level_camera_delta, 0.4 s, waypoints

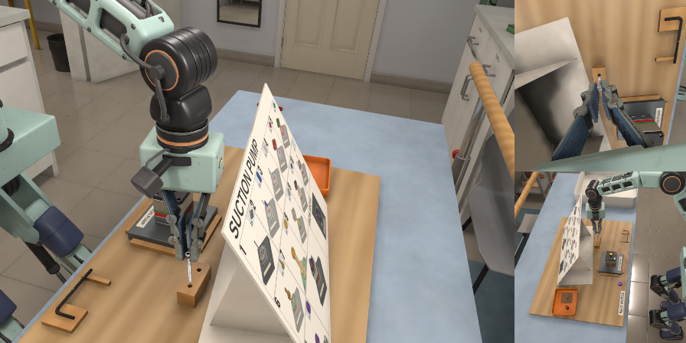R -76 443 471, 1 100 1, -99 1 12, 8. Base. Camera 569, 3 54 84, 100 -6 0

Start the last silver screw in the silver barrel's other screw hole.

R477442590500453500492
